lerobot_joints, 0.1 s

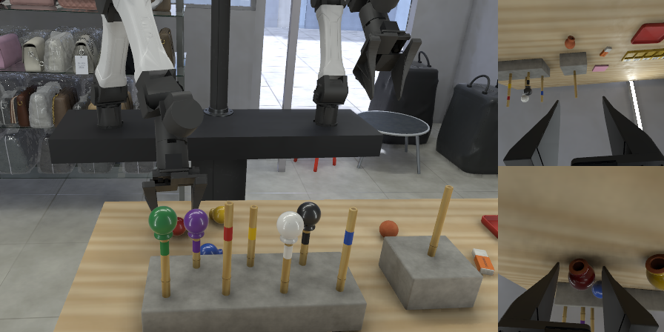R joints 23 32 109 1 102 17, 507 -137 814, 64 4 -77, -4 100 1, 58. L joints 1 -26 126 27 89 0, 384 295 1032, 80 -2 -60, 2 100 0, 58. Camera 1199 -141 1252, -89 18 -41, 17 98 5
{"right_j1.pos": 23.0, "right_j2.pos": 31.6, "right_j3.pos": 109.4, "right_j4.pos": 1.1, "right_j5.pos": 102.4, "right_j6.pos": 16.6, "right_grip.pos": 77, "left_j1.pos": 0.5, "left_j2.pos": -26.3, "left_j3.pos": 126.2, "left_j4.pos": 27.0, "left_j5.pos": 89.4, "left_j6.pos": -0.2, "left_grip.pos": 77}

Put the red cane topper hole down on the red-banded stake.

{"right_j1.pos": 22.9, "right_j2.pos": 30.1, "right_j3.pos": 105.4, "right_j4.pos": 11.6, "right_j5.pos": 100.8, "right_j6.pos": 15.5, "right_grip.pos": 77, "left_j1.pos": 0.5, "left_j2.pos": -26.3, "left_j3.pos": 126.2, "left_j4.pos": 27.0, "left_j5.pos": 89.4, "left_j6.pos": -0.2, "left_grip.pos": 77}
